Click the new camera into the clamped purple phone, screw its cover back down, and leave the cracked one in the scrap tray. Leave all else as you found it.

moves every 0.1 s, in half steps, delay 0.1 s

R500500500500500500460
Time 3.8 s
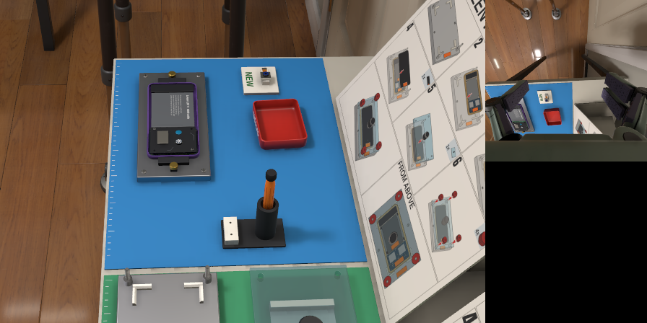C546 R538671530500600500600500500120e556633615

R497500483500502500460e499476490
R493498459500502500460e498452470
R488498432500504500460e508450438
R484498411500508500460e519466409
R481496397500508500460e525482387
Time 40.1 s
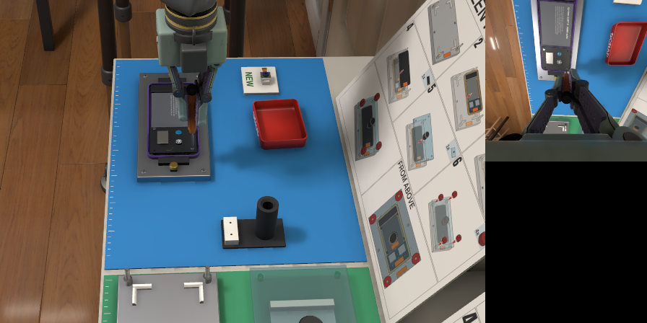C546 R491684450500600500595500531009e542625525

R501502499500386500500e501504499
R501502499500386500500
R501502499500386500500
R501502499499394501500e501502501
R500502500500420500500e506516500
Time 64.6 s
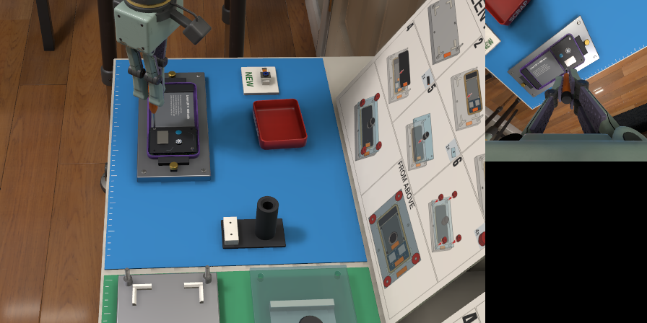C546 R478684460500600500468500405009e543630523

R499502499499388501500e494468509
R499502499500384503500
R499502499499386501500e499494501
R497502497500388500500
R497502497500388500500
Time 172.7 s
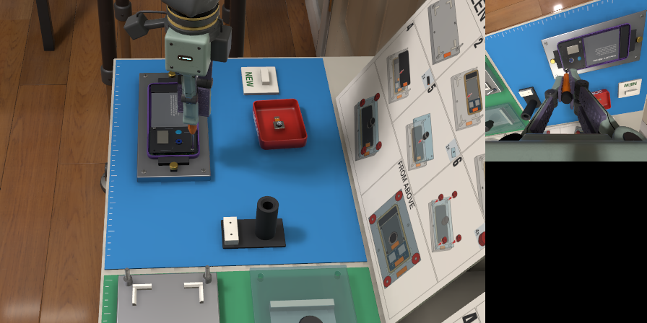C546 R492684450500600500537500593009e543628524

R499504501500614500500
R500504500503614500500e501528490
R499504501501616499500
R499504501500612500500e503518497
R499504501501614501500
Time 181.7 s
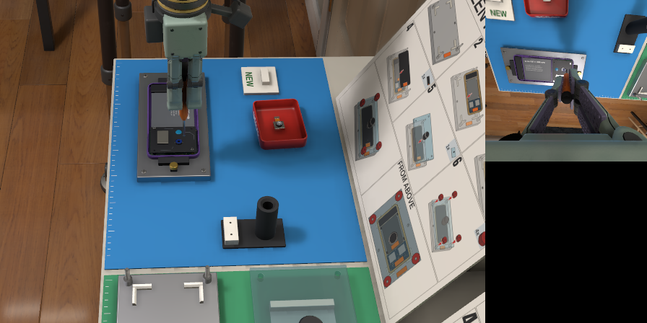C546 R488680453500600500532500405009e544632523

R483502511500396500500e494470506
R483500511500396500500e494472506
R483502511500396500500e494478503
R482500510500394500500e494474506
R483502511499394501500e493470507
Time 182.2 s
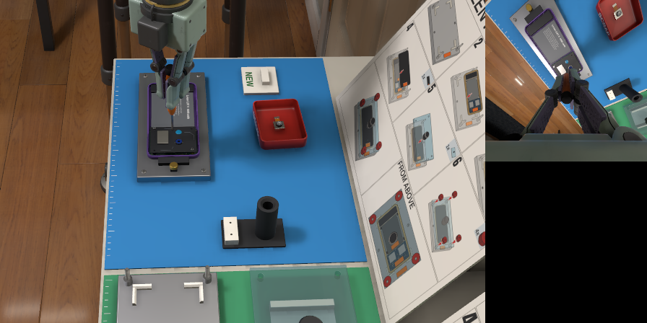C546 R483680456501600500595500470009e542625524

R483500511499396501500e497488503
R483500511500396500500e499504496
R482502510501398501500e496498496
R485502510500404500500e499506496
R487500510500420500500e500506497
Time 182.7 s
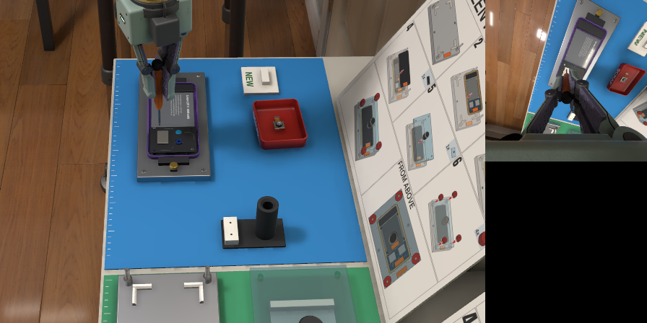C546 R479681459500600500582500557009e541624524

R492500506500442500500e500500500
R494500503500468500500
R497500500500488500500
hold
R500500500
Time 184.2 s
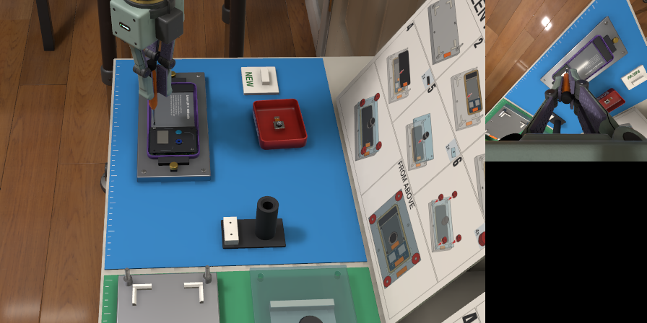C546 R477683460500600500563500577009e541625523

R500510500
R500506500
hold
hold
R500502500500522500500
R500502500500546500500
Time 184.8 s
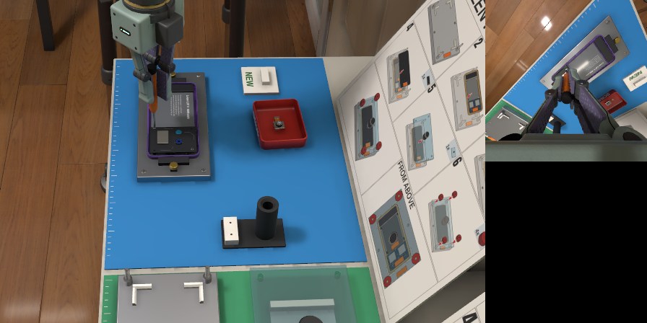C546 R477684460500600500564500577009e542626523

R500502500500574500500e506520497
R499504501501594501500
R500504503500606500500e506528494
R500504503500610500500
R501504501501610501500e504524496
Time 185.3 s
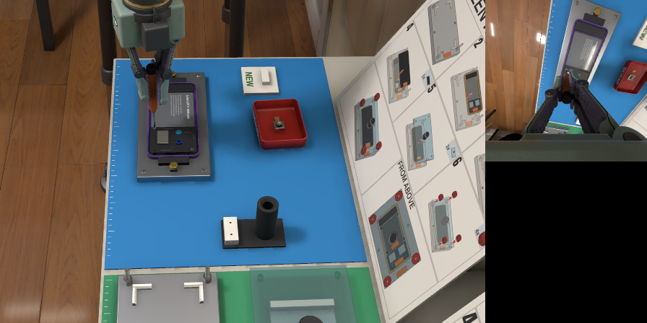C546 R477684460500600500599500512009e543632522

R500504500501608501500
R500504503500610500500e501520496
R500502503500608500500
R501502501500608500500
R501502501501610501500e500522494
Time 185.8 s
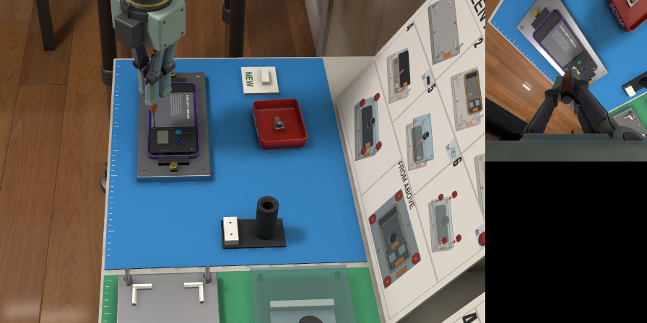C546 R477684460500600500566500425009e544638520

R501504501501608501500
R501504501500608500500e501500501
R501504501500608500500e500488503
R501504501501608499500e500492503
R501504501501610499500
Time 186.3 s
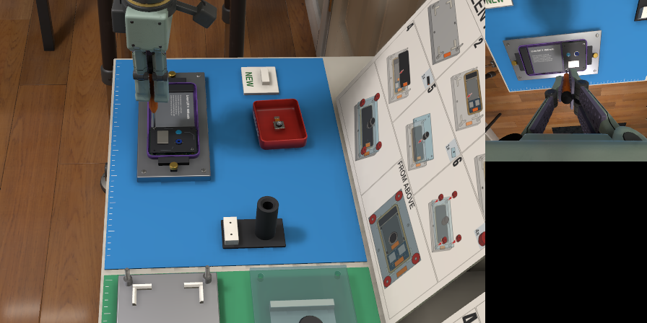C546 R478684460500600499477499403009e544638521

R503504500501608499500e500522494
R503502500501610501500e501494501
R501502499501610501500e500486503
R500504500500608500500e500500500
R500504500501602499500
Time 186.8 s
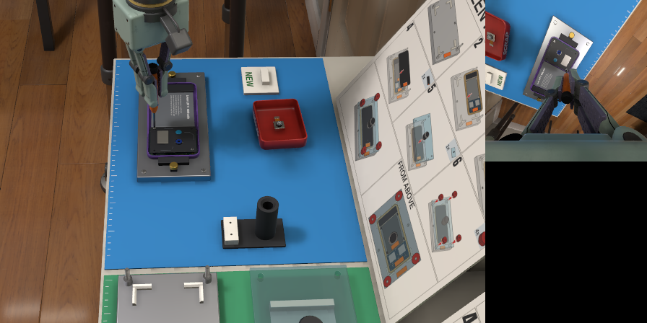C546 R478684460499600500407499464009e544639520

R500504500501576499500
R501502499500544500500
R501498501500520500500e500500500
R500494500500502500500
R499494499500478500500
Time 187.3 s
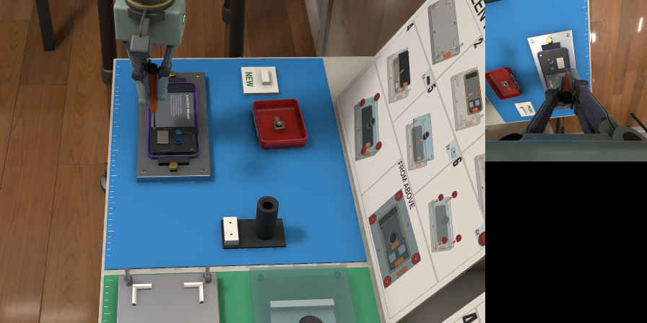C546 R478684460500600500401500511009e544641520

R497496497500454500500e496488499
R499500499500424500500
R500500500500400500500e499478504
R501498499500388500500
R501498499500386500500e499472507
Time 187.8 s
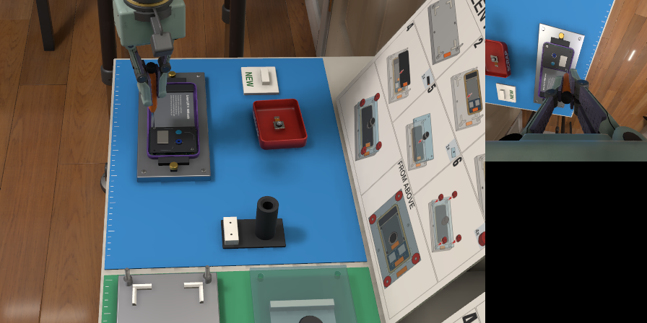C546 R478683460500600500412500453009e543637520

R500500500500388500500
R500500500500386500500e499474507
R500500500499386501500
R500500500499386501500e497472509
R500500500500388500500e499486504
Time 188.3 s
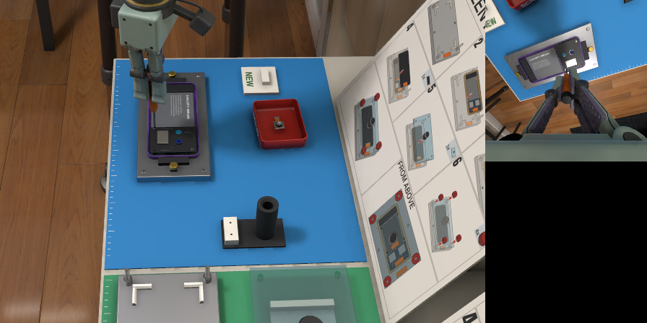C546 R478683460500600500493500400009e543630522

R500500500501386501500
R500500500500386500500e497484503
R500500500500386500500e494468509
R500498500500386500500
R500500500499384501500e499488504
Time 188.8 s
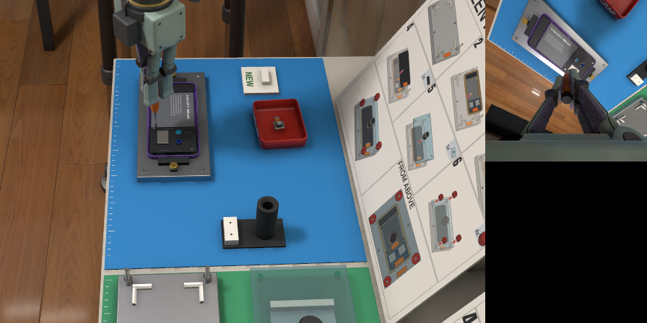C546 R478683460500600500580500440009e542625523

R500500500499386501500e500500500
R500500500500390500500
R500500500500386500500
R500500500500386500500e499492501
R500500500500386500500e503512497
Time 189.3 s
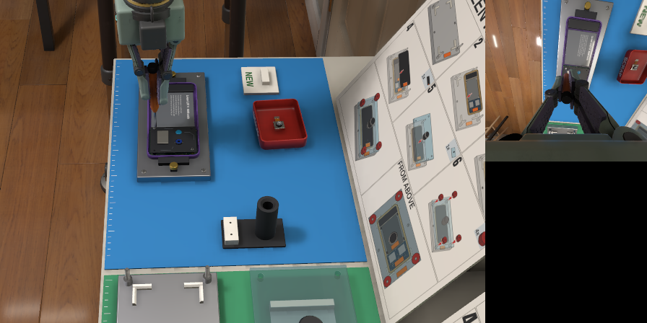C546 R478683460500600500593500537009e541623524

R500500500500386500500
R500500500500386500500e501506499
R500498500499392501500
R500500500499420501500
R500502500500454500500
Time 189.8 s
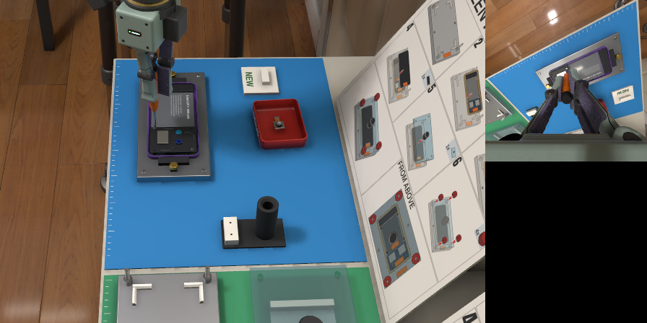C546 R478683460500600500521500598009e542624524

R500504500500480500500
R500506500
R500506500
R500506500501500501500
hold
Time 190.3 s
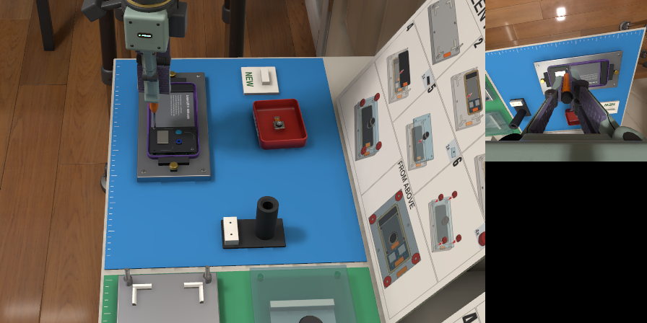C546 R478684460500600499508501600009e542624524

hold
R499502501
R499498501
R499498501500500500500
R499496501
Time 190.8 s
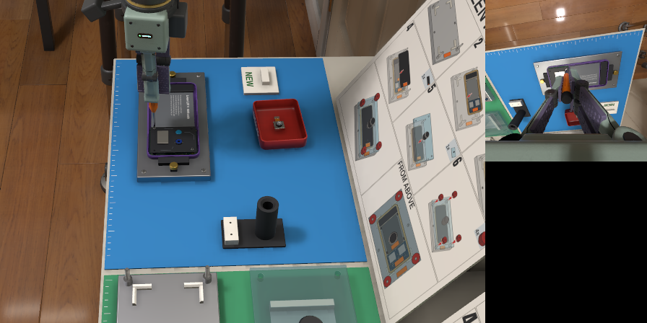C546 R478684460500600500507500600009e542624524

R500498500
R501500499
R501504499
R501508499
R500506500
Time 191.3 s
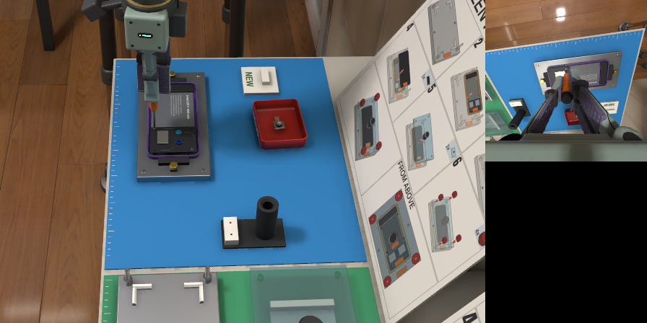C546 R478684460500600500507500600009e542624524

hold
hold
R500502500500522500500
R500502500500548500500
R499502501500578500500
R499502501500600500500e503526491
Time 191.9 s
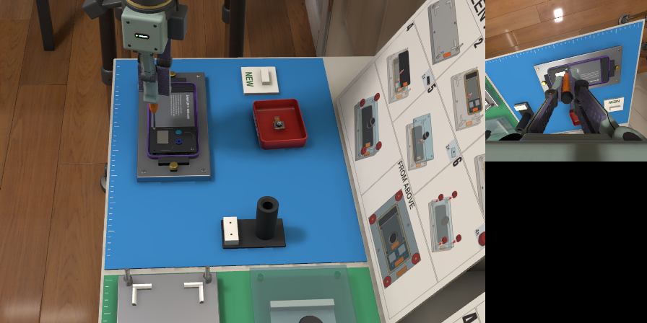C546 R478684460500600500529500596009e542627523

R499502501501612499500
R499504501501614499500
R499504501500614500500e503530491
R499504501501612501500
R499504501501614501500e503526494
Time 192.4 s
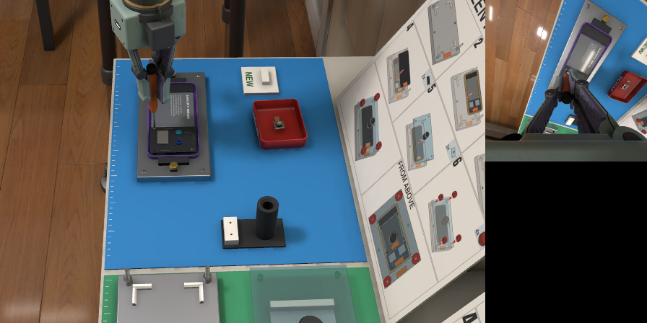C546 R477684460500600500596500529009e543634521

R499502501500614500500
R500502503500612500500e501522496
R500502503500614500500
R501504501500612500500e501522496
R501504501500614500500e500512497
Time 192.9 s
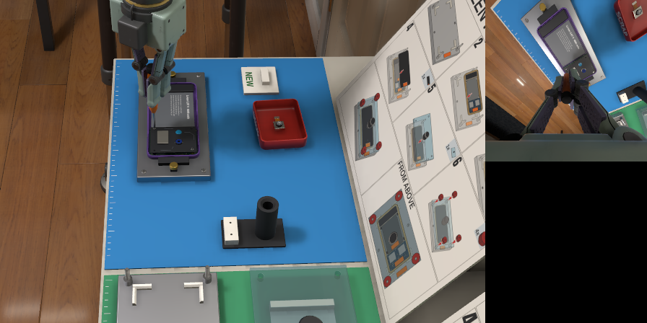C546 R477684460500600499576500435009e544640520

R501504501503614500500e500488503
R501504501501612499500e500490503
R501504501500612500500
R501504501500612500500e500516497
R501502501503612500500e500490503
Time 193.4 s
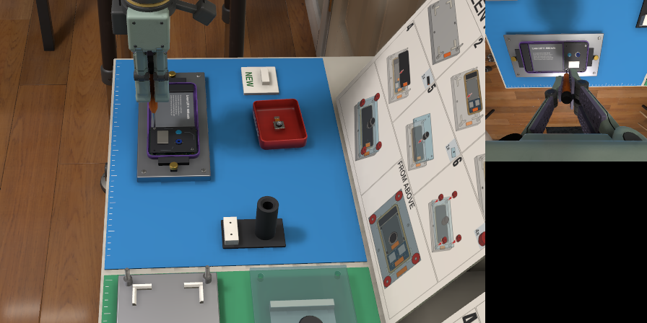C546 R478684460500600499484499401009e544640520

R501502501501614499500e500486503
R501504501500614500500e500500500
R501504499500614500500
R501504499503612500500e499500499
R501504499501608499500e499486501
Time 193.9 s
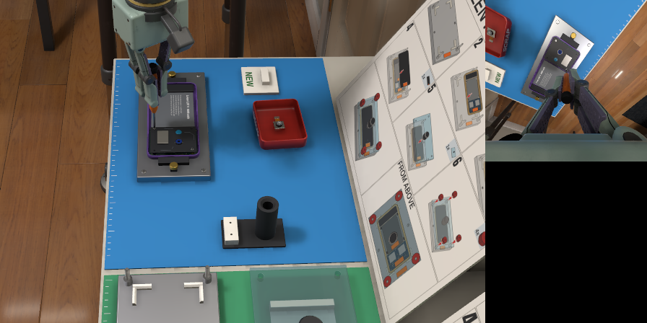C546 R478684460500600499408499461009e544640520

R500504500500578500500
R500502500501546499500
R500498500501520499500e499498499
R500494500500502500500
R500494500500478500500
